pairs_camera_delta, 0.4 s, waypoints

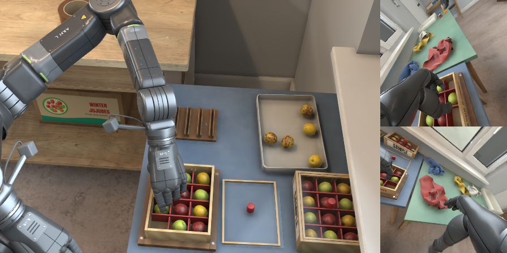R -238 236 915, -1 65 76, 90 34 -29, 96, tips 15 -12 123, 21 106 124, 4 106 125, -13 107 122, -28 104 102. L -64 160 1136, 0 66 75, -19 -74 65, 21, tips 15 -22 124, 15 -73 126, 6 -43 74, -10 -41 65, -22 -39 59. Camera 1034, 0 -66 -76

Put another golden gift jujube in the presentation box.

R: position x=+0 y=+0 z=+0 | L: position x=+132 y=-53 z=+17 rotation rx=-7.4 ry=-5.5 rz=-16.3 grip=+1 thumb thumb_x=+0 thumb_y=+0 thumb_z=+0 index index_x=+0 index_y=+1 index_z=+0 middle middle_x=+0 middle_y=+0 middle_z=+0 ring ring_x=+0 ring_y=+1 ring_z=+1 little little_x=+0 little_y=+0 little_z=+0
